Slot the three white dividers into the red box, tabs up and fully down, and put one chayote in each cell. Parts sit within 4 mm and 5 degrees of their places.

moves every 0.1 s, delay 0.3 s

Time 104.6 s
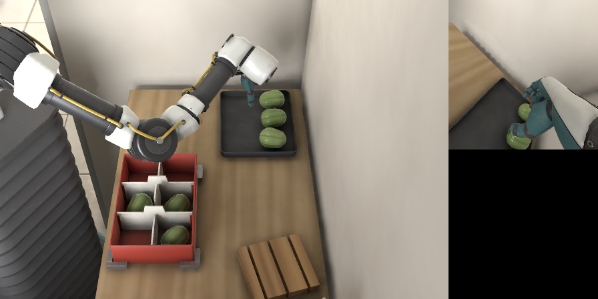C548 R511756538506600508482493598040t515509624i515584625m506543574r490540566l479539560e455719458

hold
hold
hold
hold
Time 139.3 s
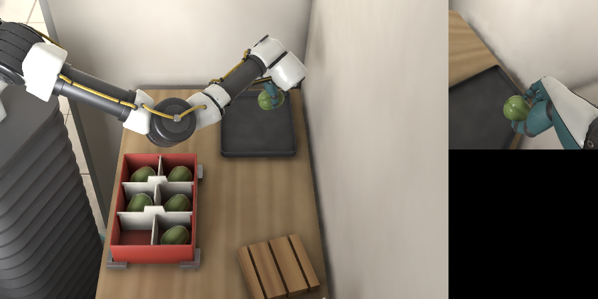C548 R524752529509599512469491595029t515516625i515575626m507544563r490541557l478541551e467704452

R458491496500481501500
R460491496500482501500
R465492497500485501500
R471493497501487500500
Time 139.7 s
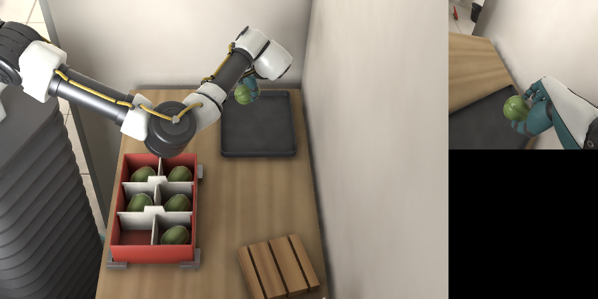C548 R507748528505599513445491583029t515516625i515575626m507545563r490542556l478541551e467698443

R479494498501490500500
R485495499500493501500
R491497500
hold
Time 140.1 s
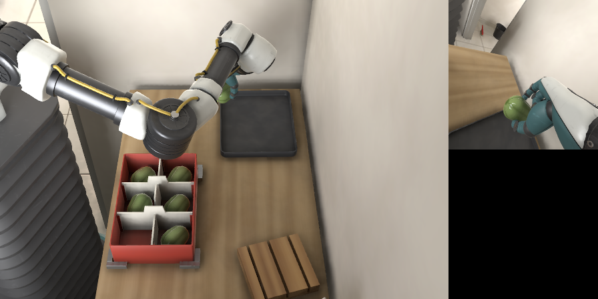C548 R494746526502599514429491570029t515516625i515575626m507545563r490542556l478541551e468692439

R499498500500500500500
R499498500
hold
hold
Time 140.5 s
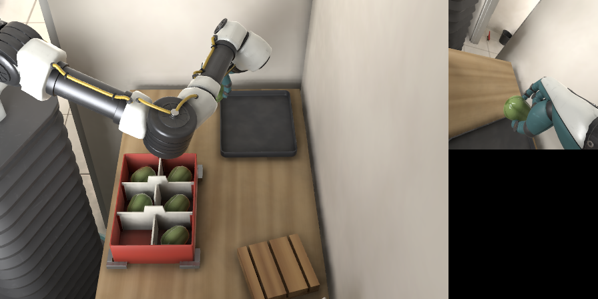C548 R491745526500599514426491567029t515516625i515575626m507545563r490542556l478541551e468692439

hold
hold
R499499501
hold
R499498500
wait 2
B499500497
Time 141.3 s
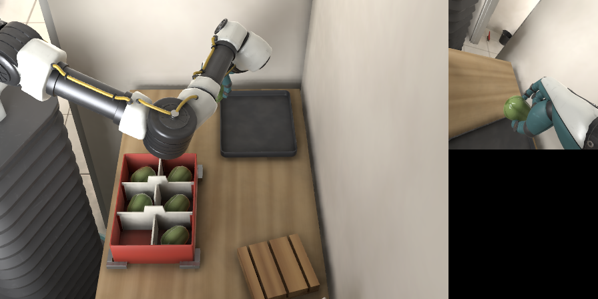C548 R491745526500599514426490567029t515516625i515575626m507545563r490542556l478541551e468693439

B495499488
B490497474
B485496460
B480495448
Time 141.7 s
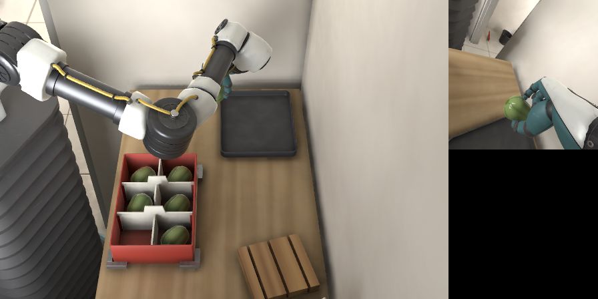C548 R492745522501599514428491569029t515516625i515575626m507545563r490542556l478541551e467693437

B476494439
B473494433
B472494428
B472494426
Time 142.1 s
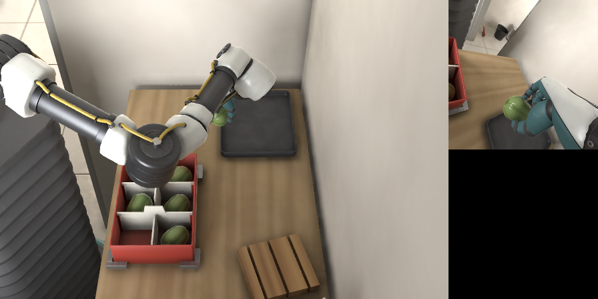C548 R495745494502599514438490578029t515516625i515575626m507545563r490542556l478541551e458692411

B472494426
B473494430
B475494436
B478495444
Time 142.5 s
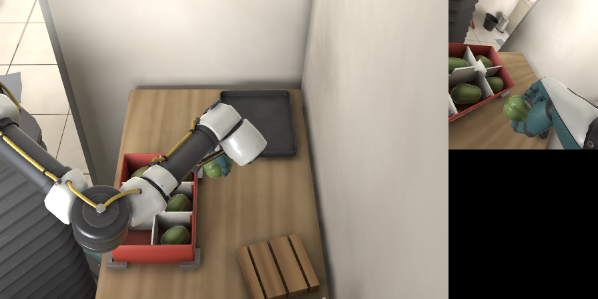C548 R489745445506599513459490591029t515516625i515575626m507545563r490542556l478541551e437693378

B483496455
B488497468
R502499504499500500500 B493498482
hold
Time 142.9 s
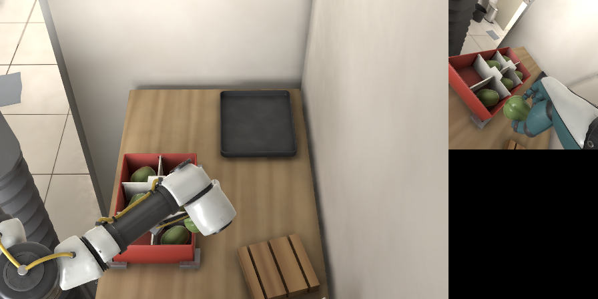C548 R480745417508599512473490596029t515516625i515575626m507545563r490542556l478541551e415693355

hold
hold
hold
R498498499
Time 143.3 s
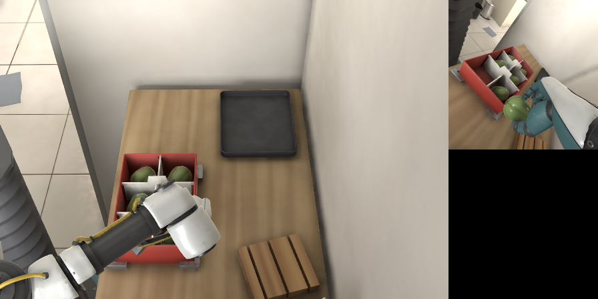C548 R478745412508599512476491597029t515516625i515575626m507545563r490542556l478541551e411694352

hold
R498498500
hold
hold
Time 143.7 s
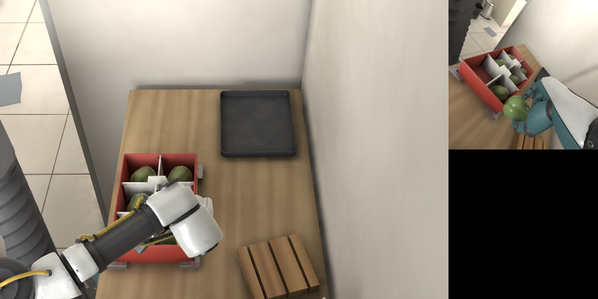C548 R478745412508599511476491597029t515516625i515575626m507545563r490542556l478541551e411693352

R489499506500495500500
R477500511500489500500
R467500516500484500500
R462500518500482500500
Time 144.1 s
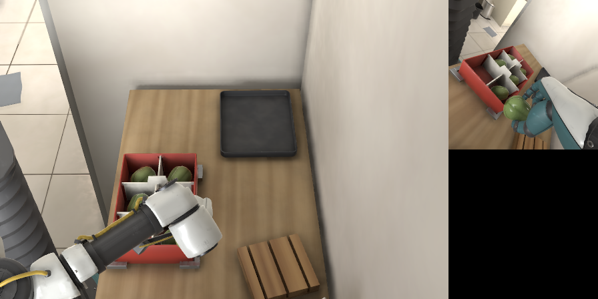C548 R476745413508599512471491595029t515516625i515575626m507545563r490542556l478541551e411692352

R459501520500480500500
R459501520500480500500
R460502519500480500500
R463502518500481501500
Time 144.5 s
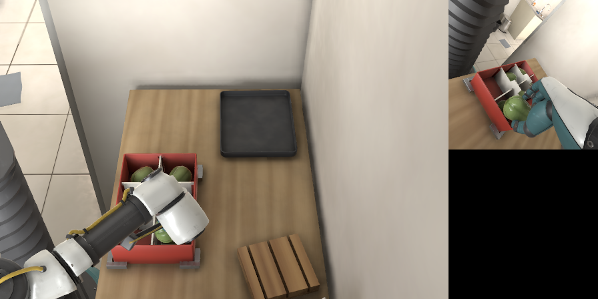C548 R462746419505599513451491587029t515516625i515575626m507545563r490542556l478541551e410691350

R468506516500484501500
R475511513500488500500
R484515508500493500500
R493514504500497501500
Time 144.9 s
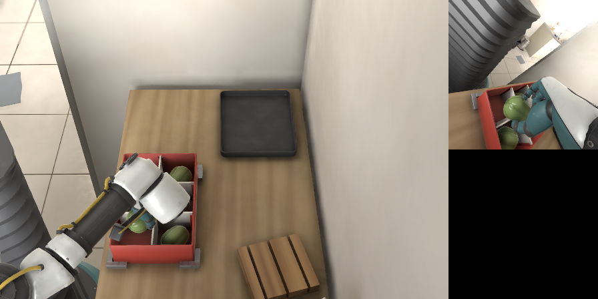C548 R447748427501599514430491571029t515516625i515575626m507545563r490542556l478541551e408699353

R498508501
R499502501
hold
Rt502514498i501487498r500501500
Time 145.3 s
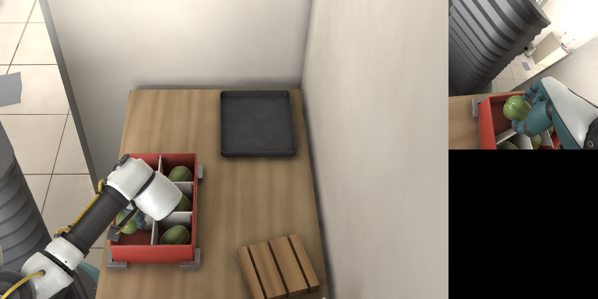C548 R443754429500599515425490566029t515516625i515575626m507545563r490542556l478541551e405708356

hold
R500505501
R501517501500499499500
R501527501
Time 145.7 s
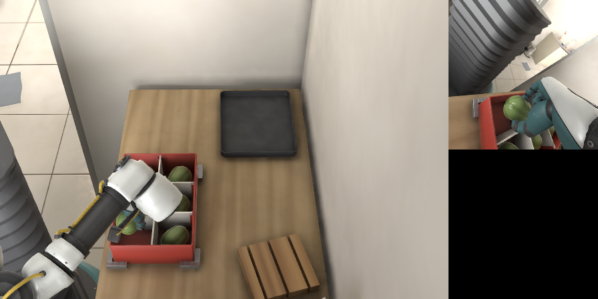C548 R443754429500599514425490566029t516516625i515575626m507545563r490543556l478541551e405708356

R500531501
R499529501
R499523501
R500517501
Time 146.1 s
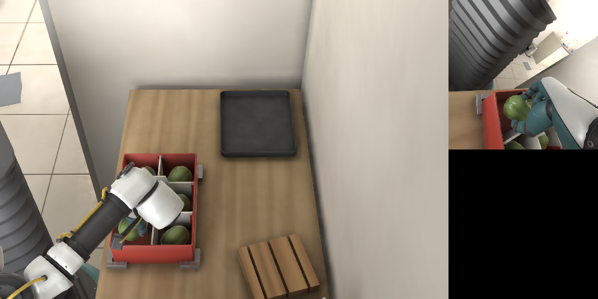C548 R444764429500599515425491565029t516516625i515575626m507545563r490543556l478541551e401717361

R500513501t500514498
R499508501
R499503501
hold
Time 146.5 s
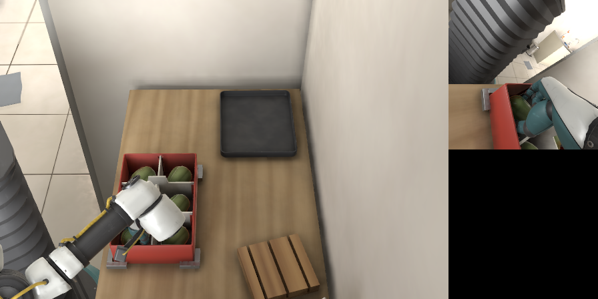C548 R443773429500599515425491565029t516516625i515575626m507545563r490543556l478541551e398724366

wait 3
R500498501
R501498501
Rt499514498
hold
hold
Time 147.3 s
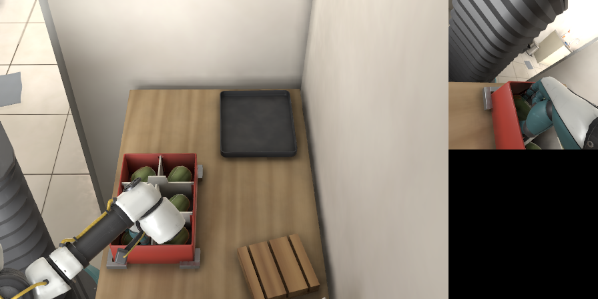C548 R443774429501599514425491565029t516516625i515575626m507545563r490543556l478541551e398725366

R499499501t500507499i501493499
Rt501500500i500499500
Rt501498500i500502500
Rt501496500i500504500
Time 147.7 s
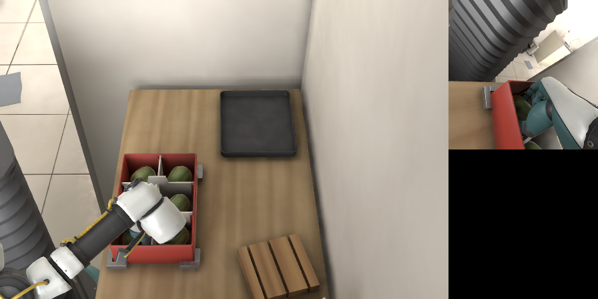C548 R444774429501599514425491565029t514516624i515575626m507545563r490543556l478541551e398725366

hold
hold
hold
hold
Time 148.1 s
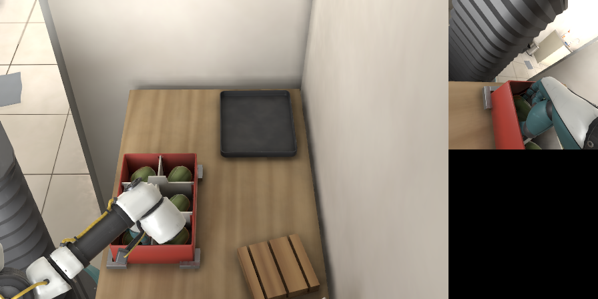C548 R444774429500599515425491565034t515513624i515578626m507545563r490543556l478541551e398725366

Rt500499500
hold
R500493500
R500483500t500498500
R499472501
R499462501t500499500i500502500m500500501r500500501l500500501
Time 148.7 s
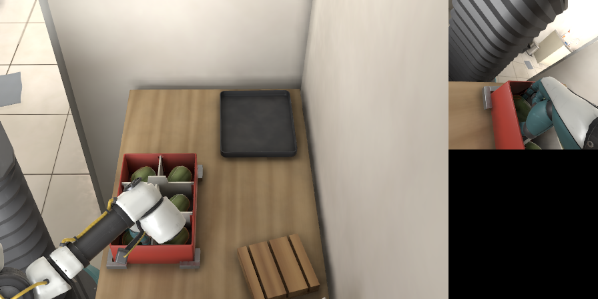C548 R444774429501599514425491565036t515512624i515580626m507545563r490543556l478541551e398725366

R498454503i500504500m500499505r500499502
R495449505m500500506r500498506l500498505
R490449510t500492500i500510500m500500506r500499504l500499503
R485452514m500500506l501497504
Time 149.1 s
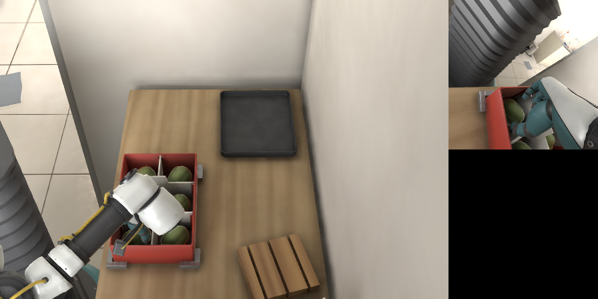C548 R444759429501599514425491565038t515510624i515581626m507545564r490543557l478541552e403714359

R483458517t500489500i501511500m500499505r500500502l501498503
R484465515t500492500i501508500
R488473512t500492500i500508500m500499502r500500502
R491480509t500495500r500500502l500501501
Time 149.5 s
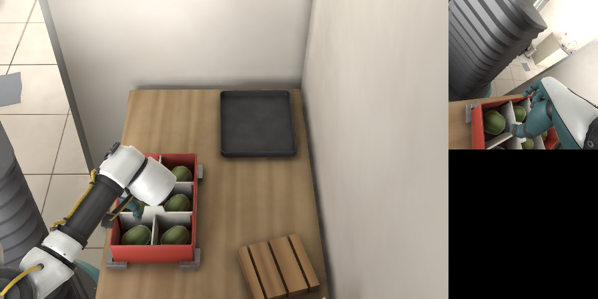C548 R438740433501599514425492565050t515503625i515592626m507544572r490541562l479538557e409698353

R495488507r500500502
R498494504l500501501
Rr500500502l500500501
Rr500499501
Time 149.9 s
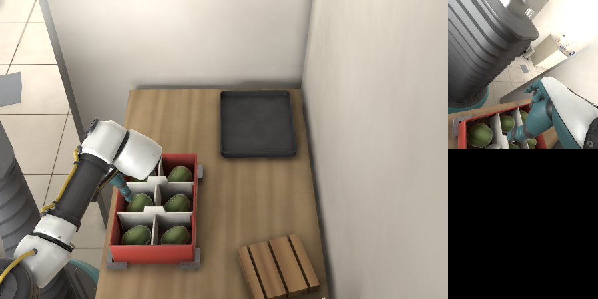C548 R435731437501599514425491565062t515495625i515600626m507543574r490541564l479539558e411693352

Rr500499501
hold
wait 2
R500500502
hold
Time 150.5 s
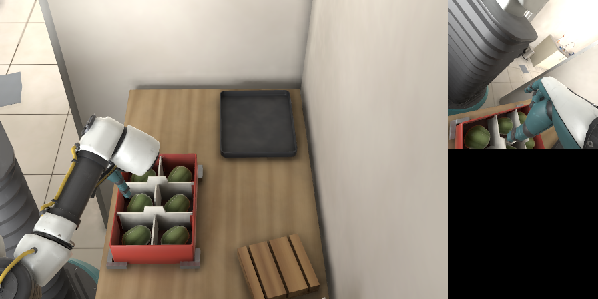C548 R434731437501599515425491565062t515494625i515600626m507543574r490540566l478539559e411693352

hold
hold
hold
hold
hold
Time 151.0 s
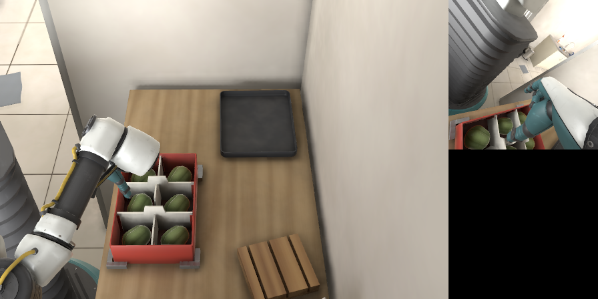C548 R435731437500599515425491565062t515494625i515600626m507543574r490540566l478539559e411694352

hold
hold
hold
hold
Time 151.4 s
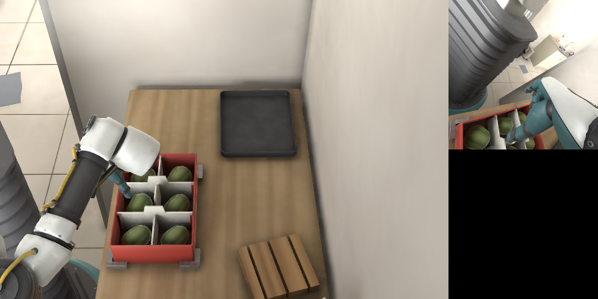C548 R435731437501599515425491565062t515494625i515600626m507543574r490540566l478539559e411694352

hold
hold
hold
hold
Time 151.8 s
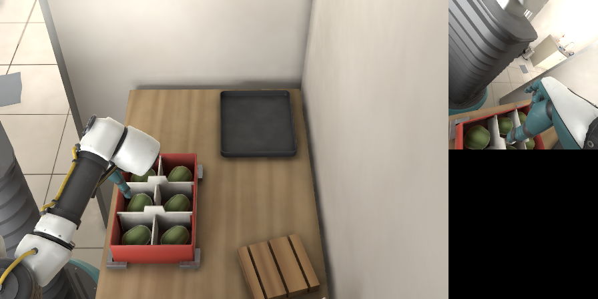C548 R435731437501599515425491565062t515494625i515600626m507543574r490540566l478539559e411694352

done
